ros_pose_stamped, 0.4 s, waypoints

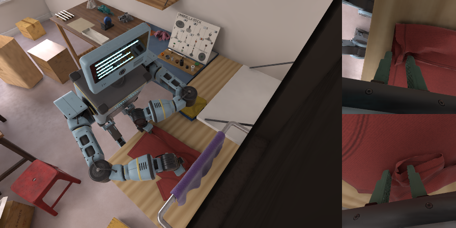R 599 -20 808, 4 38 -92, -97 26 6, 30. L 284 14 803, -1 17 -99, 99 11 1, 26. Base. Camera 848 -311 1854, -42 40 -81, 73 68 -4
right_pose: {position: {x: 0.5992, y: -0.0201, z: 0.8080}, orientation: {x: -0.594, y: 0.781, z: 0.140, w: 0.134}}
right_gripper: {position: 0.0297}
left_pose: {position: {x: 0.2844, y: 0.0140, z: 0.8025}, orientation: {x: -0.665, y: -0.742, z: -0.060, w: 0.062}}
left_gripper: {position: 0.0258}
base: {forward: 0.0000, left: 0.0000, turn_left: 0.000}

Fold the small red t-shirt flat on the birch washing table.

right_pose: {position: {x: 0.6000, y: -0.0243, z: 0.8204}, orientation: {x: -0.594, y: 0.781, z: 0.140, w: 0.134}}
left_pose: {position: {x: 0.2808, y: 0.0100, z: 0.8154}, orientation: {x: -0.665, y: -0.741, z: -0.060, w: 0.062}}
base: {forward: -0.0002, left: 0.0000, turn_left: 0.000}
